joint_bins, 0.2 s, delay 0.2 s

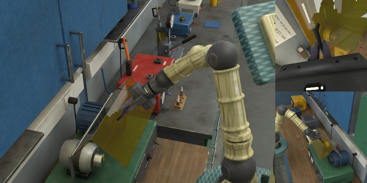R joints 47 17 12 119 72 36 -11, 530 -180 1355, 71 24 -66, -68 0 -73, 12. Torso joints 925. Camera 115 939 2256, 25 -79 -56, -96 -30 -2

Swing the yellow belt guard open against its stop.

114 135 122 99 101 135 167 0 128
